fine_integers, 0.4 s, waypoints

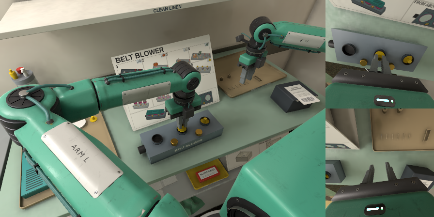R 486 -338 121, -1 0 -100, 5 -100 0, 34. L 452 18 86, 0 0 -100, -13 -99 0, 11. Base. Camera 96 294 610, 62 -35 -70, -52 -85 -4
48644,-33778,12058,-31363,-816,133,3419,45219,1828,8601,-31340,2037,-47,1072,0,0,0

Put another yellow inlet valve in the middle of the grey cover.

48643,-33793,12052,-31360,-817,135,3419,45217,1798,7723,-31346,2043,-58,888,10,-3,1
